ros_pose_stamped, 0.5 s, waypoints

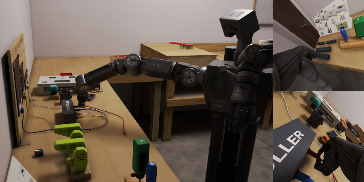R 145 -831 35, 0 0 -100, -77 -64 0, 0, tips 11 32 90, 16 45 92, 5 38 53, -9 36 47, -19 35 43. L 540 53 303, 0 0 -100, -100 0 0, 81, tips 13 10 103, 18 -89 104, 3 -90 105, -11 -90 102, -24 -88 86. Base. Camera 1342 125 628, -85 -42 -31, -45 89 3
right_pose: {position: {x: 0.1453, y: -0.8315, z: 0.0353}, orientation: {x: 0.906, y: -0.424, z: -0.001, w: 0.001}}
right_gripper: {position: 0.0000}
right_thumb: {thumb_x: 0.0113, thumb_y: 0.0320, thumb_z: 0.0899}
right_index: {index_x: 0.0156, index_y: 0.0446, index_z: 0.0924}
right_middle: {middle_x: 0.0055, middle_y: 0.0377, middle_z: 0.0529}
right_ring: {ring_x: -0.0085, ring_y: 0.0358, ring_z: 0.0474}
right_little: {little_x: -0.0187, little_y: 0.0346, little_z: 0.0428}
left_pose: {position: {x: 0.5403, y: 0.0529, z: 0.3035}, orientation: {x: -0.707, y: 0.707, z: 0.001, w: 0.000}}
left_gripper: {position: 0.0806}
left_thumb: {thumb_x: 0.0126, thumb_y: 0.0103, thumb_z: 0.1033}
left_index: {index_x: 0.0177, index_y: -0.0891, index_z: 0.1042}
left_middle: {middle_x: 0.0033, middle_y: -0.0896, middle_z: 0.1052}
left_ring: {ring_x: -0.0105, ring_y: -0.0901, ring_z: 0.1021}
left_little: {little_x: -0.0236, little_y: -0.0879, little_z: 0.0857}
base: {forward: 0.0000, left: 0.0000, turn_left: 0.000}

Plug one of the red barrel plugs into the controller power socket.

right_pose: {position: {x: 0.1444, y: -0.8297, z: 0.0333}, orientation: {x: 0.906, y: -0.422, z: -0.003, w: 0.001}}
right_gripper: {position: 0.0001}
right_thumb: {thumb_x: 0.0164, thumb_y: 0.0446, thumb_z: 0.0824}
right_index: {index_x: 0.0187, index_y: 0.0309, index_z: 0.0825}
right_middle: {middle_x: 0.0055, middle_y: 0.0378, middle_z: 0.0528}
right_ring: {ring_x: -0.0082, ring_y: 0.0354, ring_z: 0.0474}
right_little: {little_x: -0.0185, little_y: 0.0345, little_z: 0.0428}
left_pose: {position: {x: 0.5415, y: 0.0520, z: 0.3028}, orientation: {x: -0.708, y: 0.707, z: 0.001, w: 0.000}}
base: {forward: 0.0001, left: -0.0001, turn_left: 0.001}
